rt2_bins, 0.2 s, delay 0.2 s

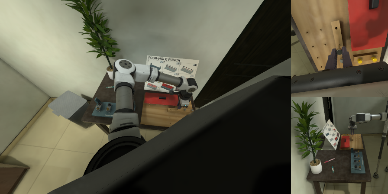R 451 -431 89, 0 0 -100, 86 -51 1, 15. Camera 235 -35 703, 53 -28 -80, -47 -88 0

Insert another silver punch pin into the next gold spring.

0 146 161 135 128 128 128 235
